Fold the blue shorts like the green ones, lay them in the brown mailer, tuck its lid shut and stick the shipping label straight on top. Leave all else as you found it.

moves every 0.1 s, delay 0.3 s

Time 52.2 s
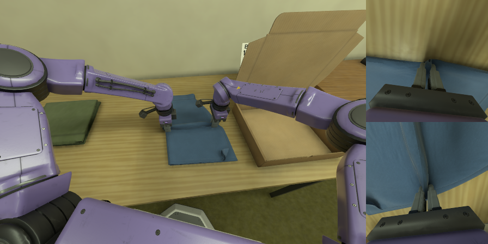C552 R538633352500600501489499599011e588552290 L481633346501600501489499599013e417537310 E512552

R501504500
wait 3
R501505500
hold
L500505500
R501504500
hold
L499504500
R501505500500500500497
hold
hold
R501504500
hold
hold
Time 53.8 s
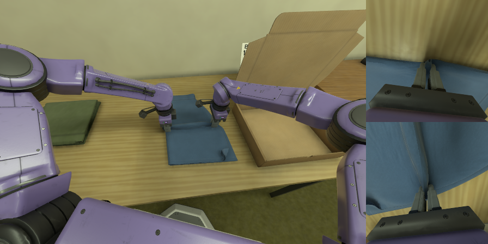C552 R538633352499600501489499599010e588552290 L481633346501600501489499599013e417537310 E512552

R501504500499500499497
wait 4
R501499501499500500495 L499499500499500501490
R501493501 L499492500
R502483501 L499482501499500501494
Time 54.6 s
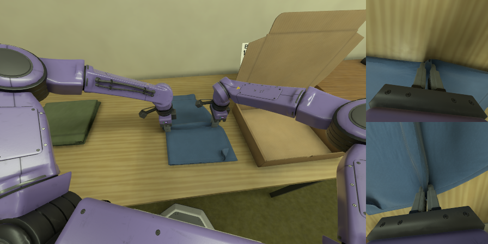C552 R538633352500600501489499599010e588552290 L481633346501600501489499599013e417537310 E512552

R501474500 L500473500499500500494
R501468499499499499500 L500468499500500500494
R501467499 L500468499
R501468500 L500468500e495490491
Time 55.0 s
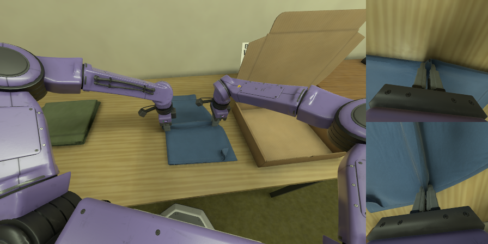C552 R538629352500600500489500599008e588549288 L481629345500600500489500599011e417534307 E512552

R501469500500500500500 L500468500
R501469499500501500500 L500468500
R502468497 L501468498
R502468496500501500500 L501468498499501501500
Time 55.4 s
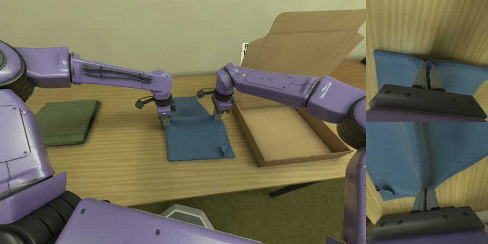C552 R538617352500600499488501599008e588544286 L481617345500600500489500599011e415530304 E512552

R502468495500501500500 L502469497
R502469495500501500500 L502469497500502500500e499492492
R503469494500502499500 L503469497500502500500e498493492
R504469492500502499500 L503469497500502500500
